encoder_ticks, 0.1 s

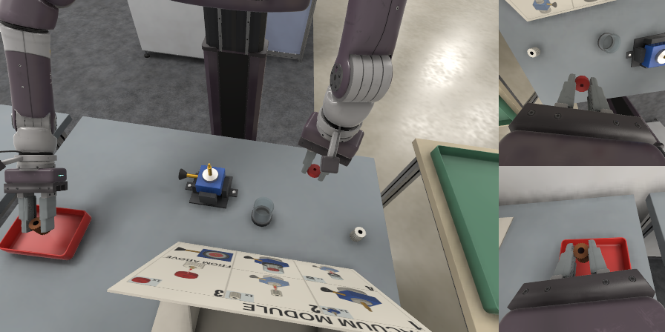R joints 19 79 47 25 129 30 29, 643 -299 900, 79 14 -60, 17 -98 0, 27. L joints 11 44 30 80 1 26 147, 479 266 1016, 0 -1 -100, -37 -93 1, 26. Torso joints 915. Base. Camera 800 145 1449, -58 -3 -82, -13 99 6
2267,2942,2580,2332,3511,2388,2375,27,2171,2545,2390,2956,2060,2349,3718,26,915,0,0,2048

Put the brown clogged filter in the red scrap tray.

2266,2977,2557,2318,3507,2386,2379,21,2171,2545,2390,2956,2060,2349,3718,0,915,0,0,2048
